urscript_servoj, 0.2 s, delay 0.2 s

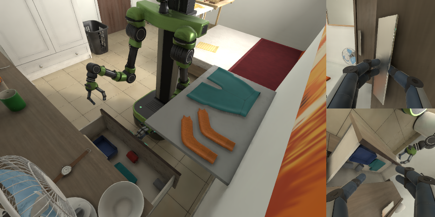R joints 5 11 120 15 -94 -125, 557 -133 633, 12 70 -71, -79 50 35, 66, tips 0 -42 145, 12 41 147, -12 41 147. L joints 3 -25 102 8 -13 -9, 515 236 497, 97 2 25, 25 0 -97, 8, tips 0 17 145, 12 -9 145, -12 -9 145. Torso joints 239. Base. Camera 922 741 1487, -55 -41 -73, -65 75 7
servoj([0.0820, 0.1957, 2.0908, 0.2655, -1.6333, -2.1768]) # right
rq_move(122) # right
set_thumb([0.000, -0.042, 0.145]) # right
set_index([0.012, 0.041, 0.147]) # right
set_middle([-0.012, 0.041, 0.147]) # right
servoj([0.0520, -0.4364, 1.7803, 0.1403, -0.2225, -0.1489]) # left
rq_move(238) # left
set_thumb([0.000, 0.017, 0.145]) # left
set_index([0.012, -0.009, 0.145]) # left
set_middle([-0.012, -0.009, 0.145]) # left
set_torso([0.239])
set_base([0.000, 0.000, 0.0000])

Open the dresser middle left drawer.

servoj([0.0586, -0.4724, 1.8154, 0.1535, -0.2375, -0.1643]) # left
rq_move(255) # left
set_thumb([0.000, -0.006, 0.135]) # left
set_index([0.012, 0.002, 0.140]) # left
set_middle([-0.012, 0.002, 0.140]) # left
